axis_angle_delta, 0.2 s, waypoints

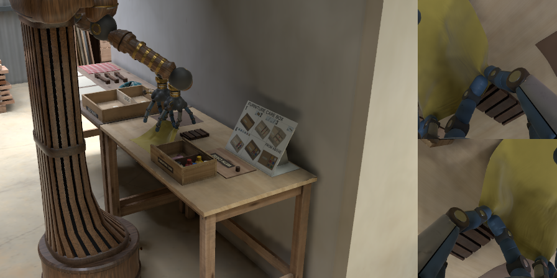R 498 -193 971, 0 0 -100, 3 100 0, 0, tips 0 -6 179, 116 0 177, 0 14 179, -116 0 177. L 505 -27 972, 0 0 -100, 1 100 0, 0, tips 0 7 180, 116 0 177, 0 -13 179, -115 0 177. Base. Camera -839 -2602 2045, 50 77 -39, 84 -54 1

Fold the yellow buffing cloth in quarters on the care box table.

right position: -0.3 1.3 2.6; rotation: -0.54 0.53 0.65 0.6; thumb: 0.0 0.7 -0.4; index: 0.0 0.0 0.0; middle: 0.0 -1.0 -0.5; ring: 0.0 0.0 0.0
left position: -0.4 1.5 2.6; rotation: 0.62 0.78 -0.05 0.4; gripper: 0.0; thumb: 0.0 -0.8 -0.4; index: 0.0 0.0 0.0; middle: 0.0 1.1 -0.5; ring: 0.0 0.0 0.0
base: 0.0 0.0 0.0
